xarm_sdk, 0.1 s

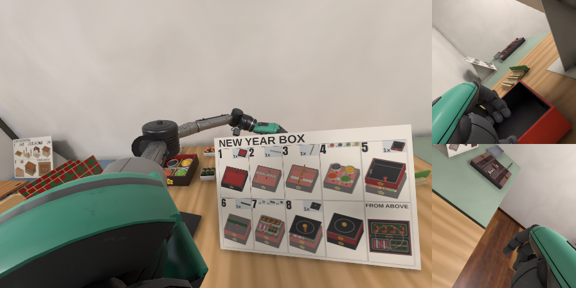R 450 -96 315, -1 -2 -100, 72 -70 1, 41, tips 15 8 124, 15 85 126, 6 44 74, -10 40 66, -21 39 60. L 608 390 93, 27 -33 -90, -49 76 -43, 28, tips 15 -25 124, 21 -68 125, 4 -68 125, -12 -69 122, -27 -71 109. Base. Head 56 23. Camera 140 77 439, 42 77 -48, 82 -55 -16
right.set_servo_cartesian([450.0, -96.0, 315.1, 179.6, 0.9, 45.7])
right.set_gripper_position(362)
right.move_thumb(15.3, 8.5, 124.5)
right.move_index(15.2, 84.9, 125.6)
right.move_middle(6.4, 43.7, 73.7)
right.move_ring(-10.0, 40.0, 65.9)
right.move_little(-21.4, 39.3, 59.6)
left.set_servo_cartesian([607.7, 389.7, 93.1, -154.6, 2.3, -145.8])
left.set_gripper_position(247)
left.move_thumb(14.9, -25.5, 124.1)
left.move_index(21.1, -68.2, 125.3)
left.move_middle(4.1, -68.4, 125.4)
left.move_ring(-12.2, -68.8, 121.6)
left.move_little(-27.4, -71.2, 109.0)
base.move(0.0, 0.0, 0.0)
head.move(56.3, 22.8)

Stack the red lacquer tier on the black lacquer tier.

right.set_servo_cartesian([450.0, -96.1, 315.1, 179.6, 0.8, 45.7])
right.set_gripper_position(357)
right.move_thumb(15.2, 8.6, 124.5)
right.move_index(15.2, 85.4, 125.6)
right.move_middle(6.4, 43.7, 73.8)
right.move_ring(-10.0, 40.0, 66.0)
right.move_little(-20.8, 39.3, 59.1)
left.set_servo_cartesian([607.1, 390.2, 85.7, -153.9, 2.0, -145.2])
left.set_gripper_position(251)
left.move_thumb(15.0, -24.9, 124.2)
left.move_index(21.1, -68.7, 125.3)
left.move_middle(4.1, -68.6, 125.4)
left.move_little(-27.4, -71.3, 109.3)
